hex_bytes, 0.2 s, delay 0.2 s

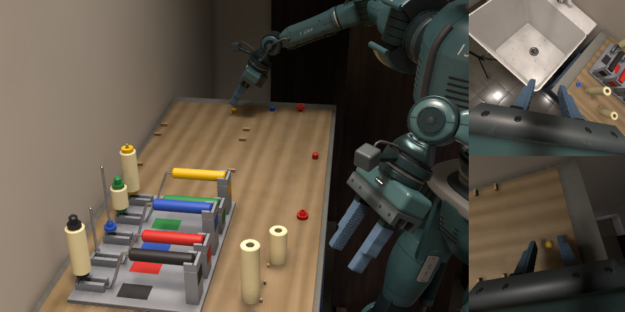R -13 748 1750, -53 84 9, 17 0 98, 39. L 145 524 690, -51 84 -19, -34 1 94, 44. Base. Camera 807, -1 48 88, 100 2 0

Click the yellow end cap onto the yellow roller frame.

7C880085780A7F77FAA51800800800800800800999800800800
